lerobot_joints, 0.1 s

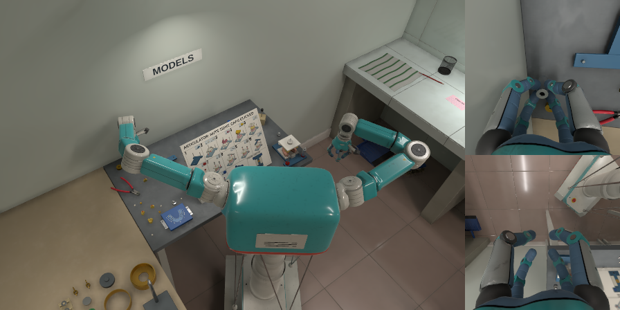R joints 76 83 -56 129 104 -93 -16, 352 -302 126, -1 -1 -100, 17 99 -1, 33, tips 0 -23 123, 23 0 124, 0 23 123, -23 0 123. L joints 89 100 -108 73 -69 66 -114, 407 689 58, 10 7 -99, -15 -98 -9, 12, tips 0 13 123, 13 0 122, 0 -13 123, -13 0 123. Torso joints 373. Base. Camera -794 192 1474, 64 0 -77, 2 -100 2
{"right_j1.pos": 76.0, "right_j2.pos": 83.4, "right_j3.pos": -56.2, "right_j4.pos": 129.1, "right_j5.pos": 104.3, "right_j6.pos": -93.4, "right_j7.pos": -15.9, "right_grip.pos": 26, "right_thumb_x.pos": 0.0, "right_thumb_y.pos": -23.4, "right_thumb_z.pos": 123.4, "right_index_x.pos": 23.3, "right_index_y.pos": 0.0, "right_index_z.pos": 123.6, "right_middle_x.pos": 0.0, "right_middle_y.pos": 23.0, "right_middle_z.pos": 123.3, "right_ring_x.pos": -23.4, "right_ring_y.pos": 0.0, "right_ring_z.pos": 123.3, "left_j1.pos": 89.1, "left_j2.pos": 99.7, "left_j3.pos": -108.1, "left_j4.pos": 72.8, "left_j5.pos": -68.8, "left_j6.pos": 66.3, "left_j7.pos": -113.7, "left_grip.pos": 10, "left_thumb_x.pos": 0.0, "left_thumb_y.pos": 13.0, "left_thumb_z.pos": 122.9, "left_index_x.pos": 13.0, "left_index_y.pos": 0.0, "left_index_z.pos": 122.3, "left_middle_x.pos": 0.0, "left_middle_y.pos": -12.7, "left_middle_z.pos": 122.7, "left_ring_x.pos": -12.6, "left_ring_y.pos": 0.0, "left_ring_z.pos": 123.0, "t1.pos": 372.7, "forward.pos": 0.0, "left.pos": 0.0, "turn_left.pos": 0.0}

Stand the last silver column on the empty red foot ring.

{"right_j1.pos": 76.0, "right_j2.pos": 83.5, "right_j3.pos": -56.2, "right_j4.pos": 129.1, "right_j5.pos": 104.3, "right_j6.pos": -93.4, "right_j7.pos": -16.0, "right_grip.pos": 26, "right_thumb_x.pos": 0.0, "right_thumb_y.pos": -23.5, "right_thumb_z.pos": 123.4, "right_index_x.pos": 23.4, "right_index_y.pos": 0.0, "right_index_z.pos": 123.6, "right_middle_x.pos": 0.0, "right_middle_y.pos": 23.1, "right_middle_z.pos": 123.3, "right_ring_x.pos": -23.5, "right_ring_y.pos": 0.0, "right_ring_z.pos": 123.2, "left_j1.pos": 93.2, "left_j2.pos": 101.9, "left_j3.pos": -105.2, "left_j4.pos": 74.4, "left_j5.pos": -71.6, "left_j6.pos": 72.8, "left_j7.pos": -111.9, "left_grip.pos": 0, "left_thumb_x.pos": 0.0, "left_thumb_y.pos": 1.9, "left_thumb_z.pos": 116.9, "left_index_x.pos": -1.8, "left_index_y.pos": 0.0, "left_index_z.pos": 113.8, "left_middle_x.pos": 0.0, "left_middle_y.pos": 2.3, "left_middle_z.pos": 114.0, "left_ring_x.pos": 4.1, "left_ring_y.pos": 0.0, "left_ring_z.pos": 113.3, "t1.pos": 372.8, "forward.pos": -0.1, "left.pos": 0.0, "turn_left.pos": 0.0}
